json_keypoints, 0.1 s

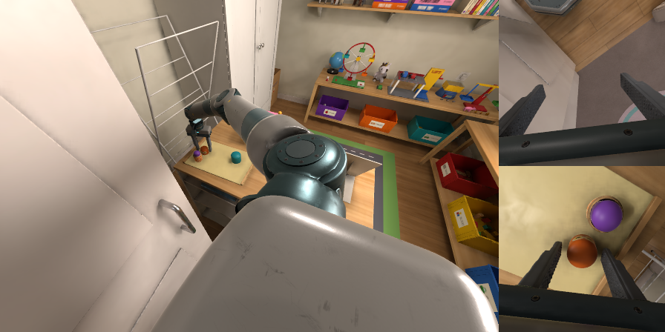R 654 -629 778, 0 0 -100, 95 32 0, 67. L 140 580 1177, 0 0 -100, -86 50 0, 128. Base. Head -65 50. Camera 86 -70 1506, 27 -58 -77, -91 -42 0
{"right": {"points": [654.4, -628.3, 897.6, 613.0, -642.7, 777.7, 695.8, -614.8, 777.5]}, "left": {"points": [140.3, 580.2, 1297.1, 76.3, 617.5, 1177.2, 204.2, 543.2, 1177.1]}, "base": [0.0, 0.0, 0.000], "head": [-1.136, 0.874]}

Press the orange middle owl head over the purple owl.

{"right": {"points": [654.4, -627.8, 896.8, 613.2, -642.4, 776.8, 695.9, -614.4, 776.8]}, "left": {"points": [140.1, 580.1, 1297.2, 76.0, 617.4, 1177.2, 204.0, 543.1, 1177.1]}, "head": [-1.135, 0.874]}
